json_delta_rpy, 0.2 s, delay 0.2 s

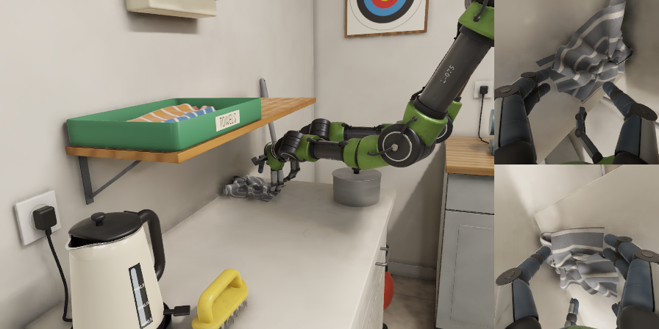R 720 -193 65, 51 -11 -85, -83 19 -52, 79, tips 0 -49 145, 12 48 147, -12 48 147. L 711 -63 66, 43 -33 -84, 66 -52 54, 80, tips 0 49 146, 12 -48 147, -12 -48 147. Base. Camera 162 1137 482, 44 -86 -26, -89 -45 -5

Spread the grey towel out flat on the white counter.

{"right": {"position": {"x": 7.5, "y": -0.3, "z": -6.8}, "rotation": {"roll": 0.3, "pitch": 1.4, "yaw": 0.0}}, "left": {"position": {"x": 3.2, "y": 0.3, "z": -6.9}, "rotation": {"roll": 1.0, "pitch": 1.2, "yaw": 1.0}, "grip": 0.64}}
